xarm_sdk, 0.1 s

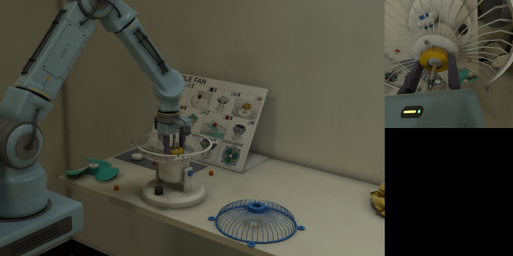R 506 -121 155, 0 0 -100, -99 12 0, 52. Camera -748 -1129 735, 77 56 -30, 60 -80 2
arm.set_servo_cartesian([506.0, -121.0, 155.1, 179.9, -0.1, -97.0])
arm.set_gripper_position(612)

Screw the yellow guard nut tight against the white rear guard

arm.set_servo_cartesian([511.5, -109.1, 154.1, 179.9, -0.1, -124.6])
arm.set_gripper_position(505)
